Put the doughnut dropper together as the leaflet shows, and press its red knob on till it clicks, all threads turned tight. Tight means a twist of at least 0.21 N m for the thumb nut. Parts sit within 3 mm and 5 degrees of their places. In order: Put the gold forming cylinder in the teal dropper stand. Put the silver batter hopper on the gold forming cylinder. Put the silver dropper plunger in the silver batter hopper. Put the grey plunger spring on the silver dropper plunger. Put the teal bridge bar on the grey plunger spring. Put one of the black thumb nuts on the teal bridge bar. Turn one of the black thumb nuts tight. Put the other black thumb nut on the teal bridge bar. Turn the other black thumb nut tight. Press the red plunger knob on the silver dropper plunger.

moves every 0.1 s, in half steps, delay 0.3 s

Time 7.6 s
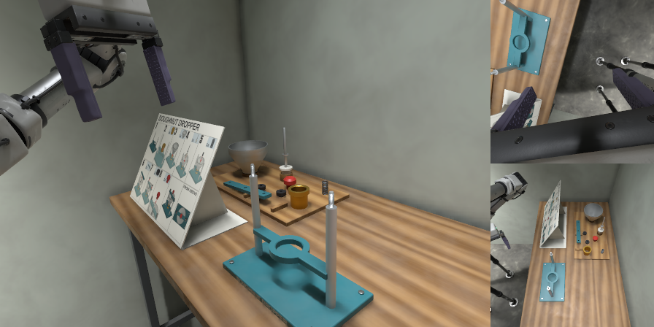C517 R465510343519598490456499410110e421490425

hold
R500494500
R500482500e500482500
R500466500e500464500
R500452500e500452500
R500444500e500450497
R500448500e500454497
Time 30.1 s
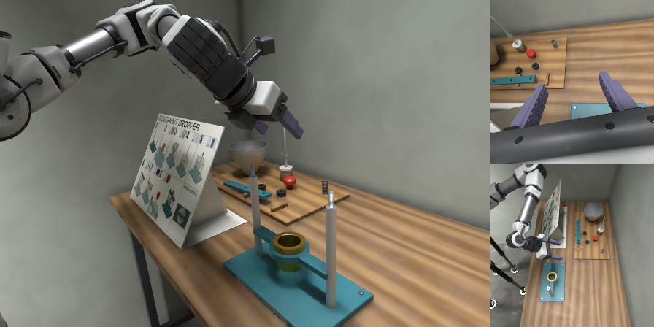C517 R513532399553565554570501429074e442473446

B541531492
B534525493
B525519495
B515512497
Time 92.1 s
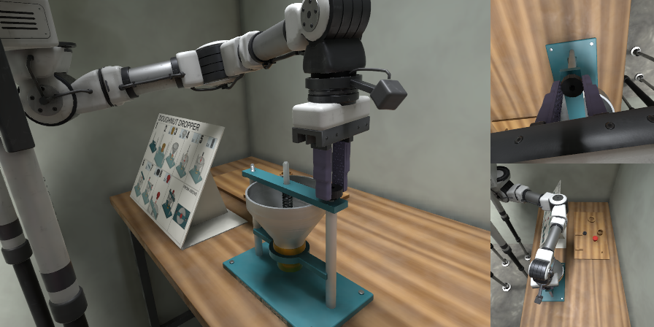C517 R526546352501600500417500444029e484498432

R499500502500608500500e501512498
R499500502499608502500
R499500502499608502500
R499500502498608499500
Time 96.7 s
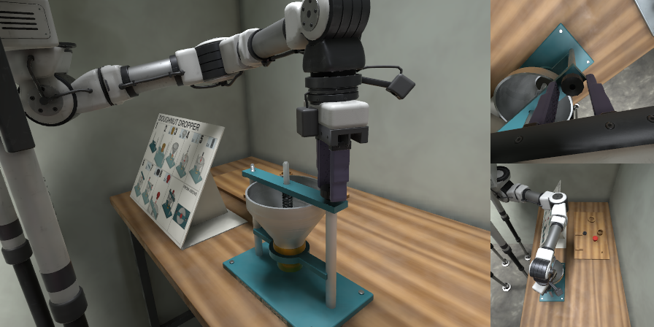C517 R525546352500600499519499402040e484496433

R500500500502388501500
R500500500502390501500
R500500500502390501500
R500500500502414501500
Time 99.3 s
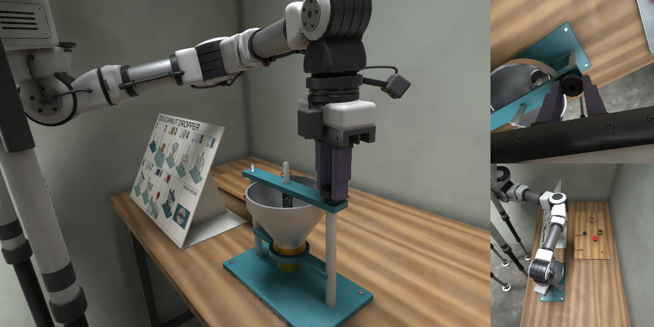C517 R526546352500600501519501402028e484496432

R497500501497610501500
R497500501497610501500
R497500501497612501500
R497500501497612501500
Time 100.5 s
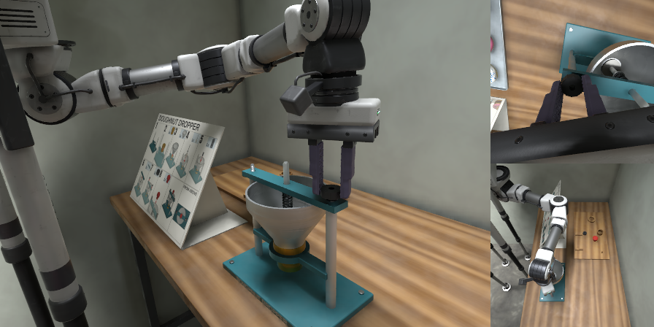C517 R525546352500600500420500560028e484500432

R500500500500610500500
R500500500500610500500e500510496
R500500500497610501500
R500500500497610501500
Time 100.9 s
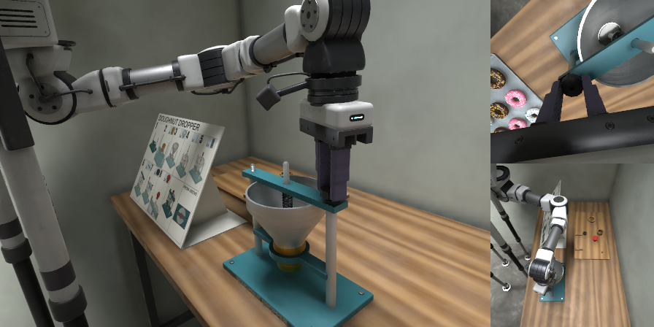C517 R525546352500600500487500599028e484500432

R500500500498586499500
R500500500498544499500
hold
hold
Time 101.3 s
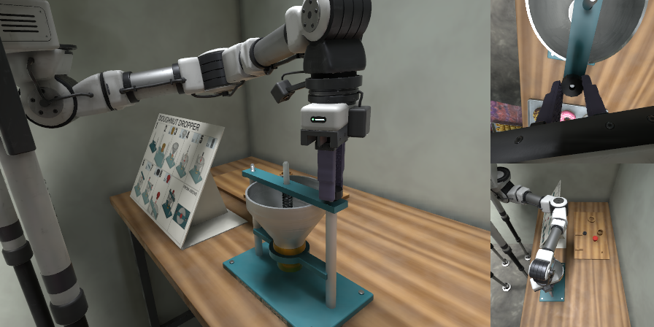C517 R525546352500600500561500579028e484502432

R500500500499500502512
hold
hold
hold
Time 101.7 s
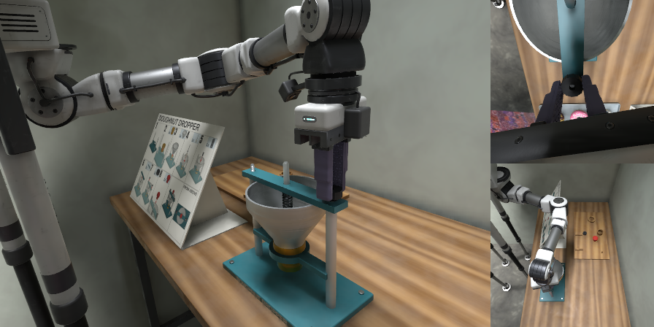C517 R525546352500600500569500572028e484502432

R500500500500492500500
R500500500500456500500
R500500500500416500500
R500500500502394501500
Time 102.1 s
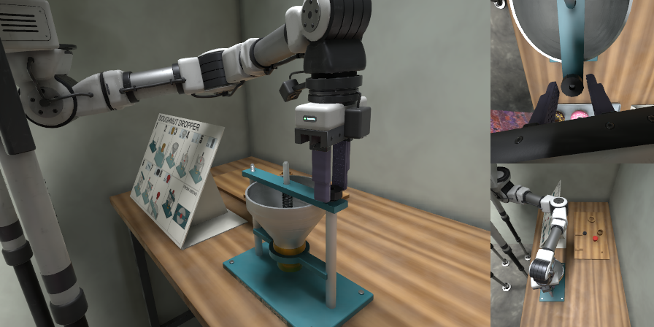C517 R525546352500600500569500572040e484502432

R500500500502390501500
R500500500502390501500
R500500500502390501500
R500500500500390500500e501498498
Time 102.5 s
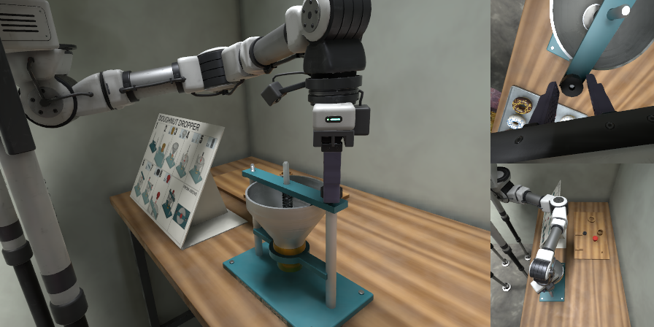C517 R525546352500600500516500599040e484501432

R500500500501390498500
R500500500502390501500
R500498500502390501500
R500500500502390501500e501500498
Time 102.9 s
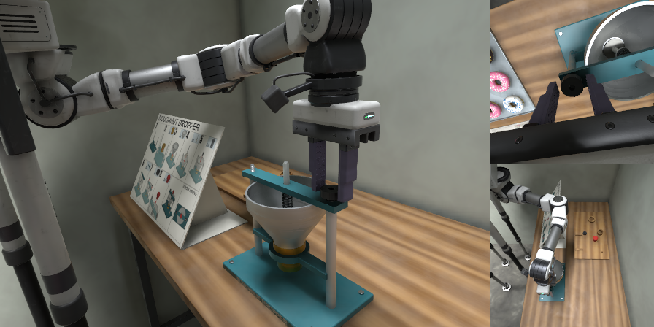C517 R525546352500600500440500580040e484500432

R500500500500390500500
R500500500500390500500
R500500500502390501500
R498500499502390501500
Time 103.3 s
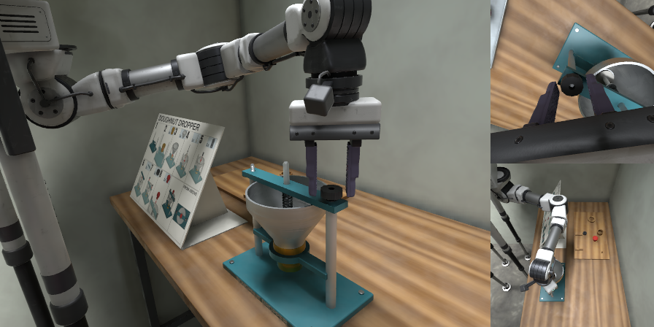C517 R525546352500600500401500513040e484499432

R498500499502390501500
R500500500502390501500
R502500501502390501500
R500500500503392499500e499500502
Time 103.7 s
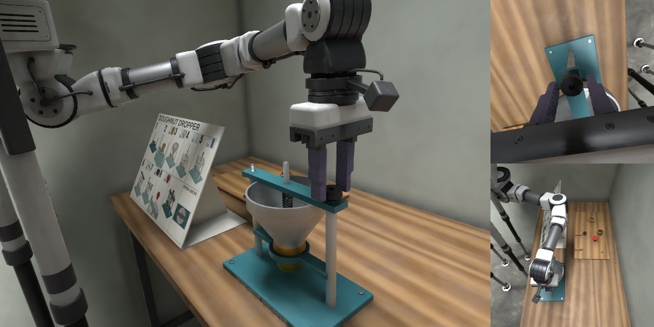C517 R525546352500600500422500438040e484498432

R500500500503390499500
R498500499500390500500
R500500500500390500500
R500500500502390501500
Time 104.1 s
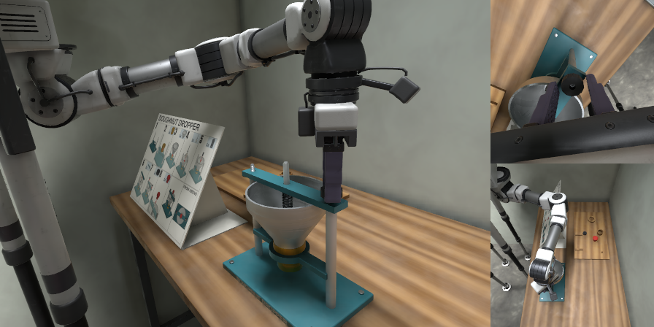C517 R525546352500600500490500401040e484496432

R501500498502390501500
R501500498502390501500
R500500500502390501500
R500500500502390501500
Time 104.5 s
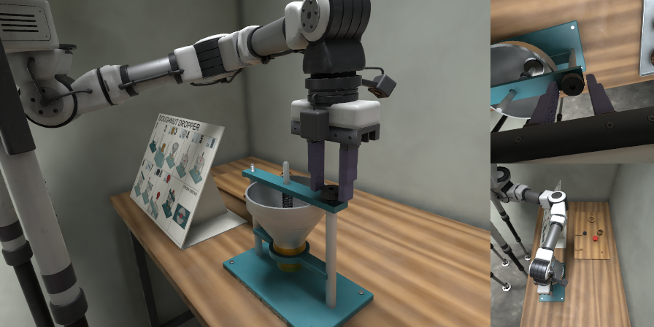C517 R525546352500600500564500423040e483495433

R500500500502398501500
R500500500500436500500
R500500500501476498500
R500500500500496500500
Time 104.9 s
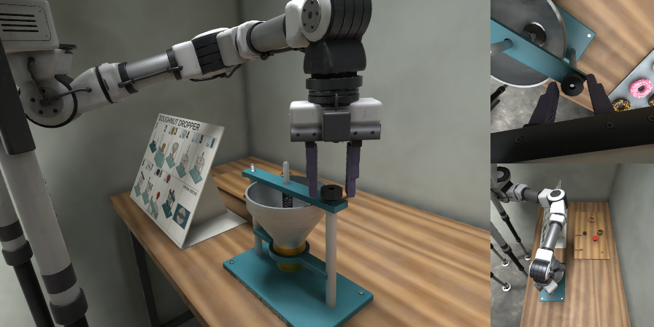C517 R525546352500600500600500492040e483492432

hold
R500500500500500500460
hold
hold
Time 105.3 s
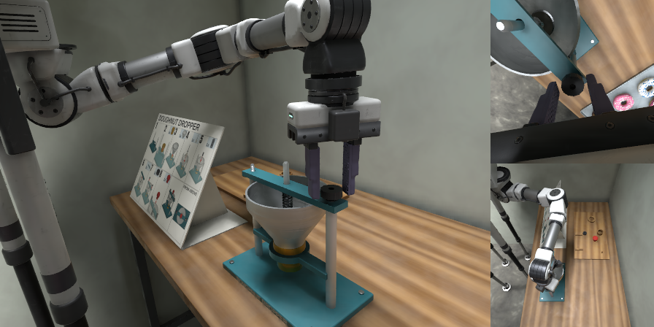C517 R525546352500600500599500512040e483490432

hold
hold
hold
R497500501500508500500
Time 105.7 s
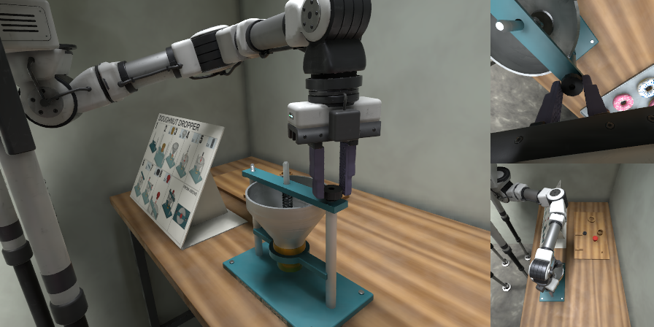C517 R526546352500600500599500512029e483490432

R497500501500544500500
R499500502500584500500
R500500500498604499500e503520502
R500500500497610501500
R500500500497610501500
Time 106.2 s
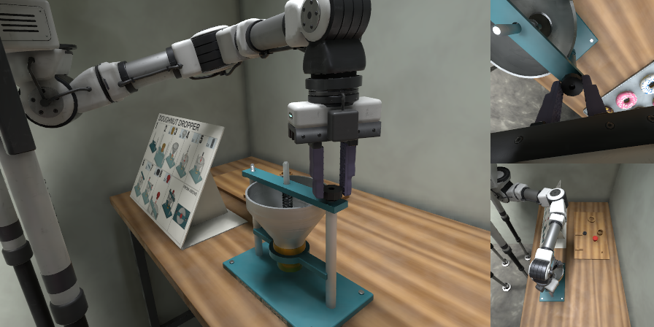C517 R526546352500600500600500500029e483491432

R500500500498608499500
R500500500498608499500
R500500500498608499500
R500500500497608498500
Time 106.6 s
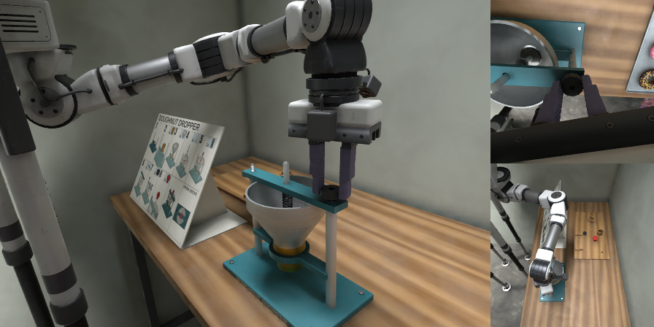C517 R525546352499600500571500430029e483494432

R500500500496608500500
R500500500497610501500
R500500500497610501500
R500500500497608501500
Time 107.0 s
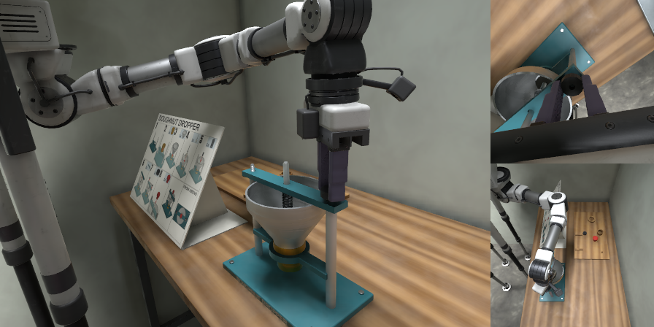C517 R525546352500600501501501400029e484496432

R500500500497608501500
R500500500497608501500
R500500500497608501500
R498500499497610501500e502514501
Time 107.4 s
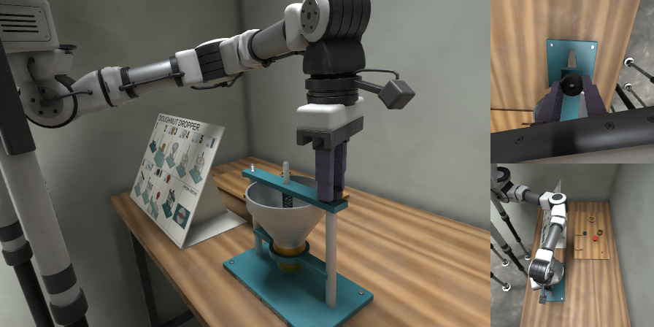C517 R525546352500600501429501429028e484497432

R498500499497610501500
R498500499499608502500
R498500499499608502500
R498500499498610499500
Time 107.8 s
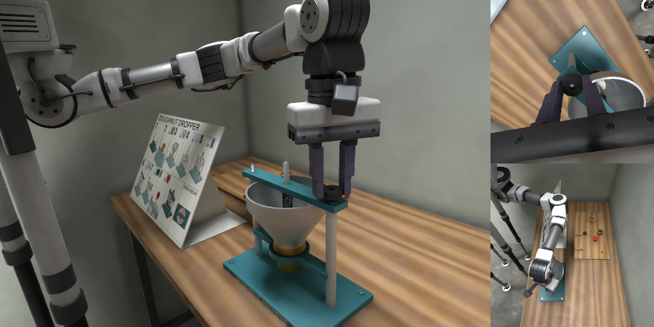C517 R525546352501600500400501500028e484499433

R498500499498610499500
R498500499499608502500
R498500499499608502500
R498500499497608501500
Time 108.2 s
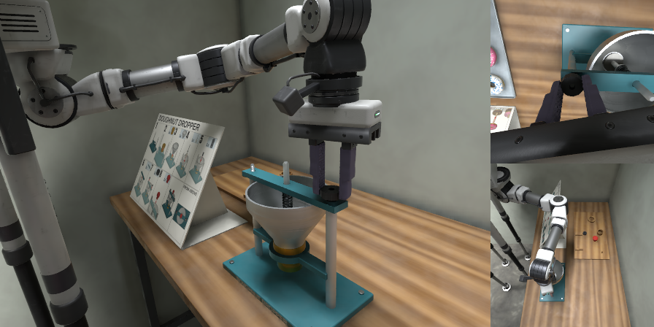C517 R526546352500600500430500571028e484500432

R497500501498610499500
R497500501497610501500
R497500501497602501500e501514503
R497500501497564501500
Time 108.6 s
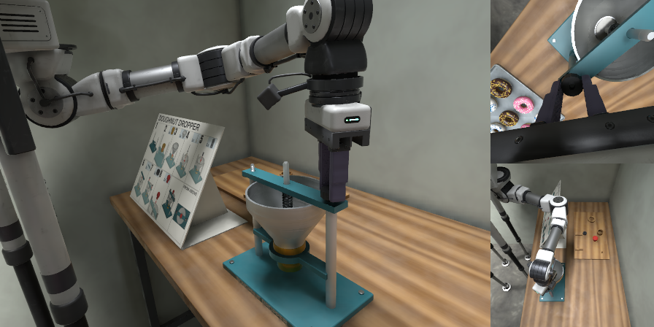C517 R526546352500600500501500600028e484501432

R497500501499524502500
hold
hold
R497500501499500502512
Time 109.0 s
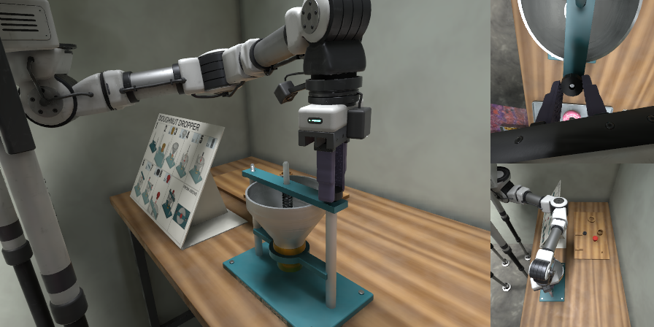C517 R526546352500600500563500578028e484502432

hold
hold
hold
R502500501500492500500
R502500501502456501500
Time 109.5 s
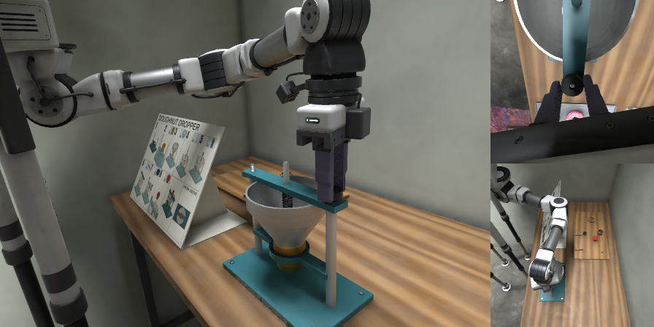C517 R525546352500600500565500576038e484502432

R500500500502416501500
R500500500502396501500
R500500500502392501500
R500500500502390501500
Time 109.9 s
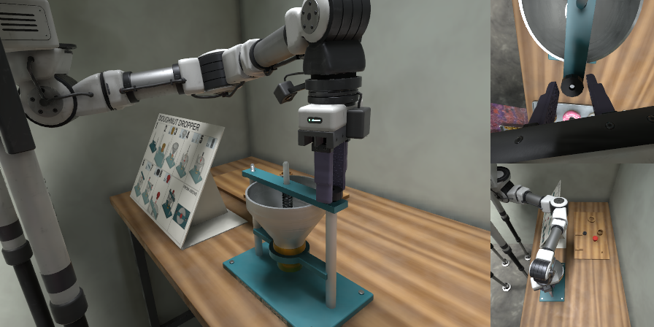C517 R525546352500600500554500584040e484502432

R500500500502390501500
R500500500501392498500
R500498500501392498500e501498498
R500500500502392501500
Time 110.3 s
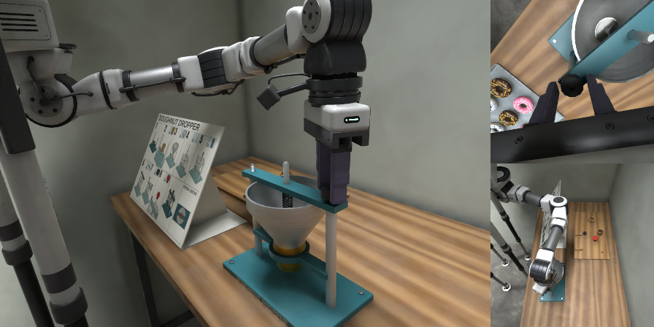C517 R525546352499600500480500598040e484501432

R501500498501392503500
R501500498500392500500
R500500500501392498500
R499500502502392501500
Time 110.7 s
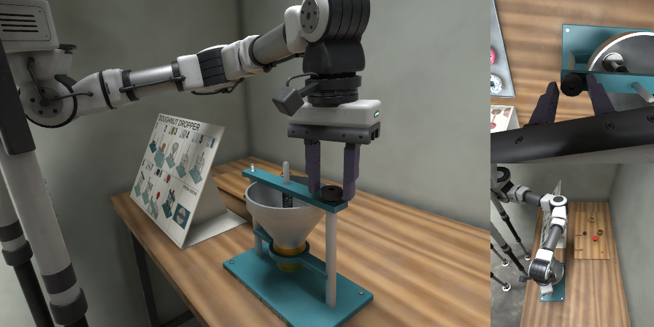C517 R525546352500600500416500555040e484500432

R500500500502392501500
R501500498502392501500e499500502
R500500500502392501500
R500500500502390501500
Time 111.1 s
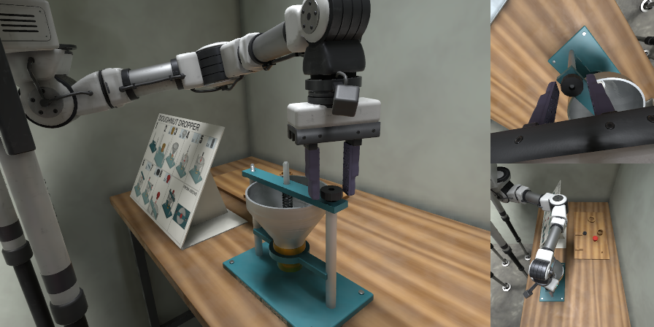C517 R525546352500600500402500480040e484499432

R500500500500390500500
R500500500501392498500
R500500500502392501500
R500500500502392501500
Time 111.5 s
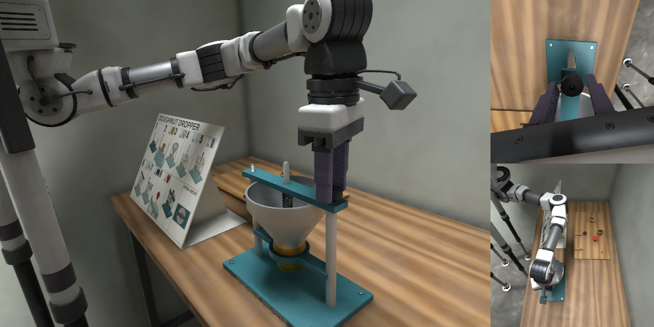C517 R525546352499600500446500416040e484498432

R500500500502392501500
R500500500502392501500
R500500500502392501500e499494497
R500500500502392501500
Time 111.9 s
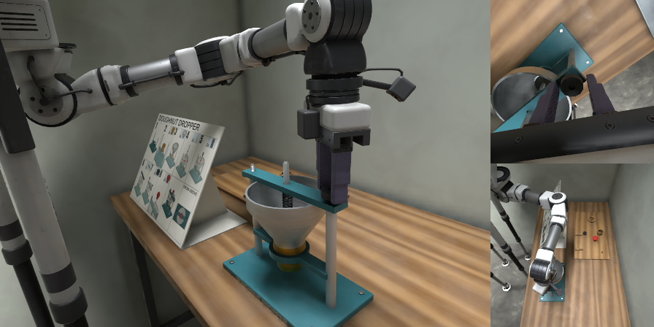C517 R526546352500600500521500402040e484495432

R498500499502392501500
R500498500502390501500
R500500500503398499500
R500500500500436500500
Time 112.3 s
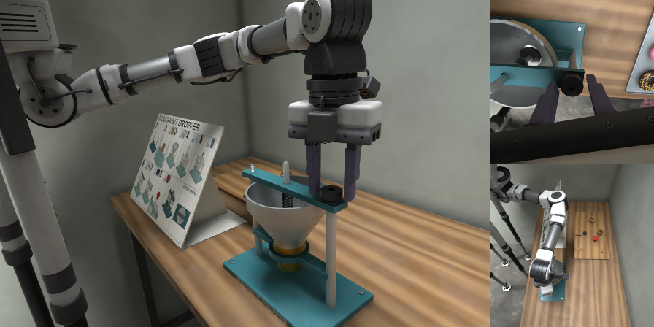C517 R525546352500600500584500446040e483494432

R500500500500476500500
hold
hold
R500500500500500500460
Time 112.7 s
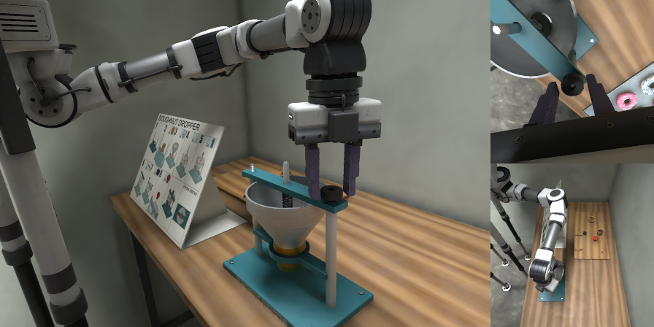C517 R525546352500600500600500510040e483491432

hold
hold
hold
hold
hold
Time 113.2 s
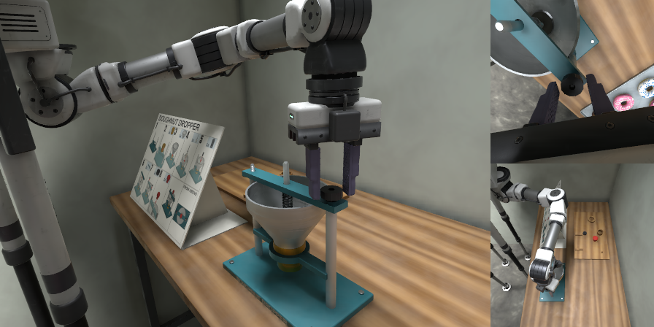C517 R526546352500600500599500512034e483491432

R500500500500508500500
R500500500500544500500
R500500500498582499500e502518504
R500500500498602499500
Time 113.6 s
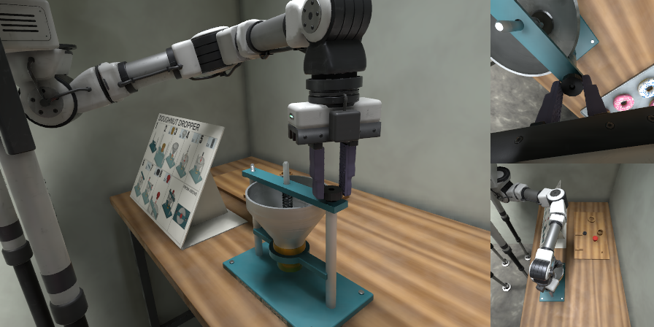C517 R526546352500600500599500512029e483491432

R500500500498606499500
R500500500498606499500
R500500500498606499500
R500500500498606499500
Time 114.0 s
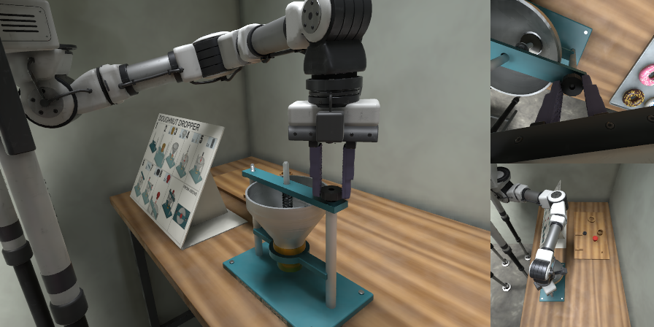C517 R525546352500600500589500455029e483493432

R500500500496606500500
R500500500496606500500
R500500500498606499500
R501500498498606499500
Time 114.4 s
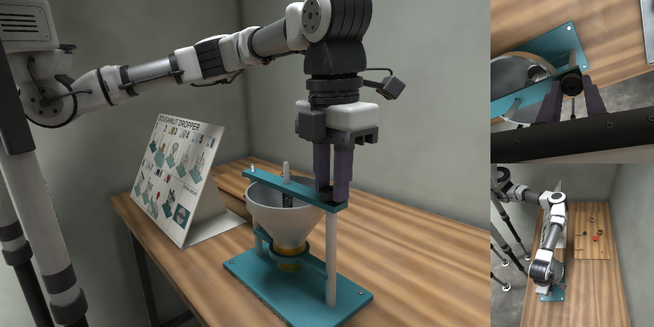C517 R525546352500600501532501405029e484495432

R501500498497606501500
R501500498496606500500
R500500500496608500500
R500500500497608501500
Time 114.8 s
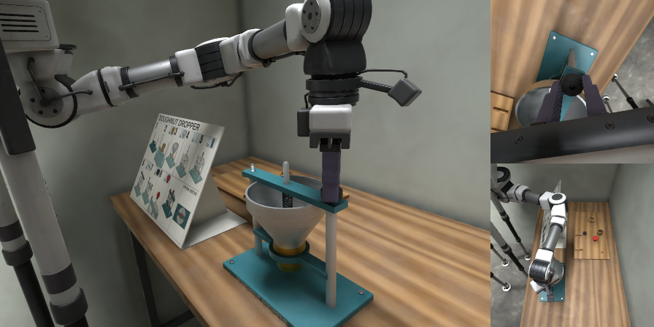C517 R525546352500600501457501410029e484497432

R501500498497606501500
R501500498497606501500e502518501
R501500498497606501500
R500500500497606501500
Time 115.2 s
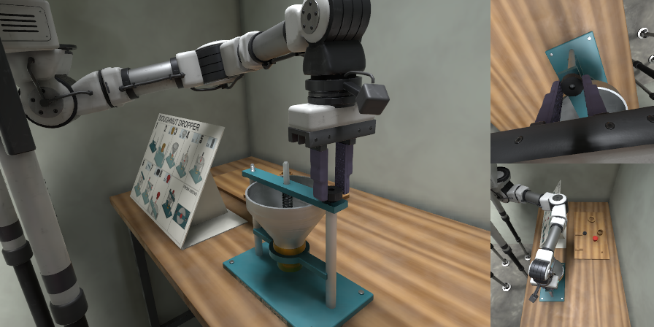C517 R525546352500600501406500466029e484498432

R498500499497606501500
R498500499497606501500
R498500499500606500500
R498500499498608499500
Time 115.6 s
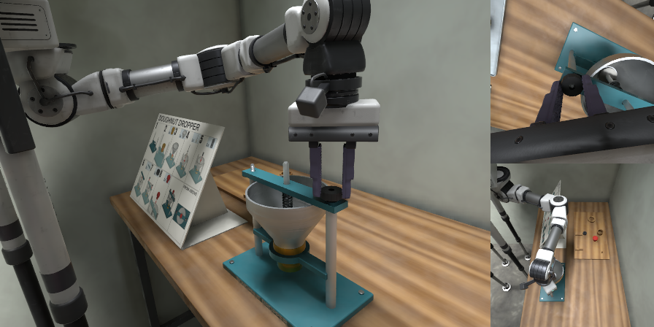C517 R525546352500600500409500541029e484500432

R498500499498608499500
R500500500498606499500
R500500500498606499500
R500500500497606501500
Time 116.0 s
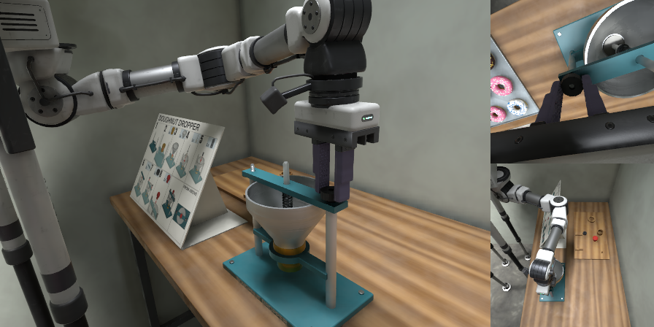C517 R526546352500600500463500593029e484501432

R498500499497600501500
R500500500497564501500
hold
R500500500498504499500
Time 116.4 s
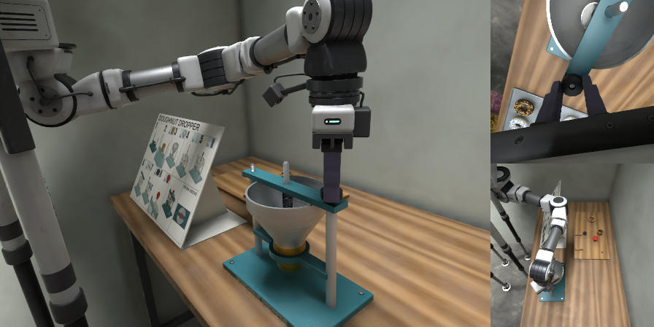C517 R526546352500600500538500593029e484501432

hold
hold
R500500500499500502511
hold
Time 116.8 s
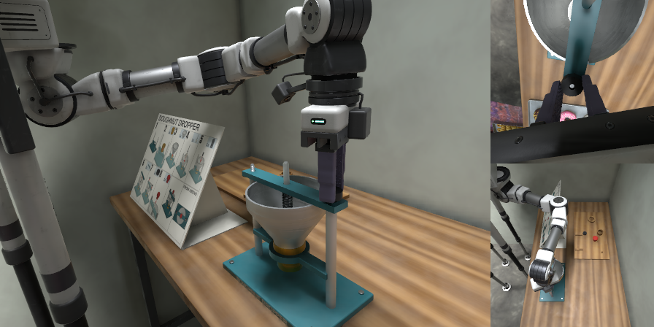C517 R526546352500600500555500583029e484501432

hold
hold
hold
hold
R500500500500492500500e500508500
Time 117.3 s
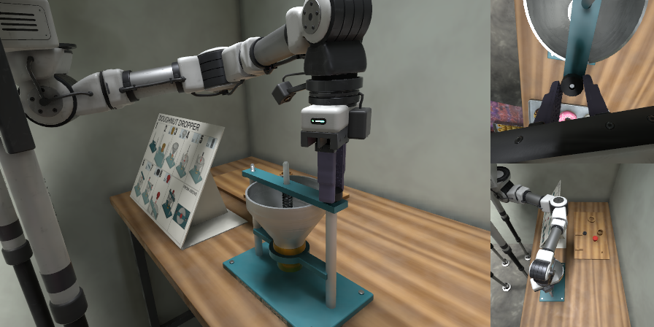C517 R526546352500600500555500583038e484501432

R500500500500456500500
R500500500502418501500
R500500500502398501500
R498500499502394501500
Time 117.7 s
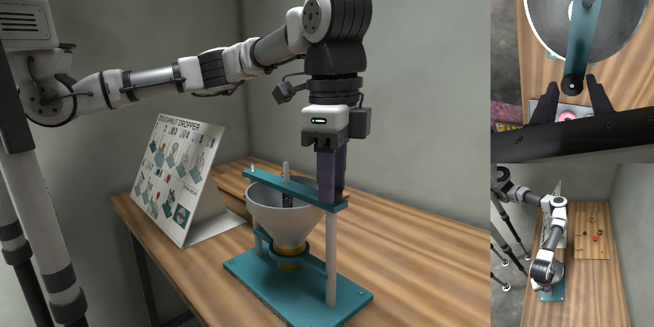C517 R526546352500600500554500584040e484502432

R500500500502394501500
R500500500502394501500
R500500500503394499500e500500500
R500500500503394499500
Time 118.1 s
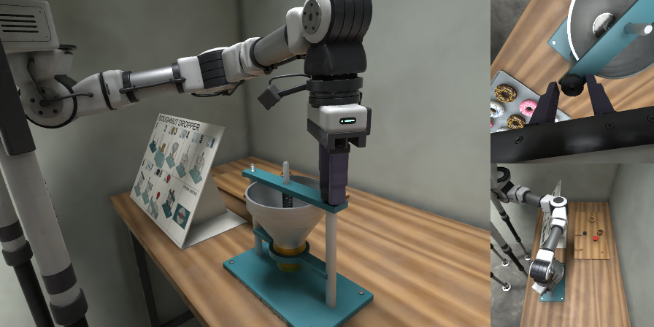C517 R525547352500600500490500599040e484501432

R498500499500394500500
R500500500500394500500
R500500500500394500500
R500500500502394501500
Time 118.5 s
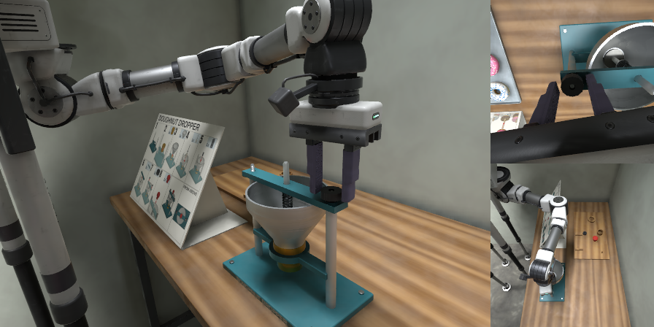C517 R525547352500600500423500564040e484501432

R500500500502394501500
R500500500502394501500
R500500500502394501500e499502502
R500500500500394500500
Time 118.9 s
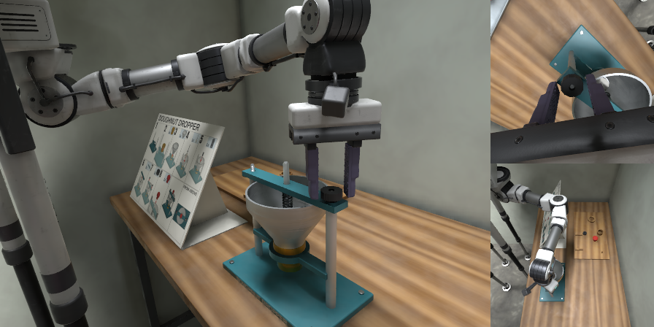C517 R525547352500600500400500492040e484499432

R500500500500394500500
R500498500502392501500
R500500500502392501500
R501502498502394501500
